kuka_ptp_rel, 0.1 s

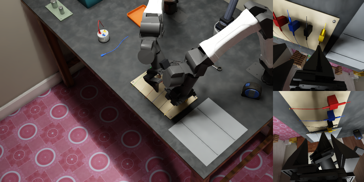R joints 39 46 49 60 63 -45, 440 75 893, 0 58 -81, -100 0 0, 75. L joints 18 19 100 42 85 22, 421 148 849, 29 -19 -94, -1 98 -21, 1. Camera 947 675 1933, -32 -50 -81, -77 63 -9

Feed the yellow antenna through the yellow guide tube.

L: PTP_REL {A1 0.09, A2 -0.03, A3 -0.10, A4 0.14, A5 0.19, A6 0.01}
L: GRIP(15.8)
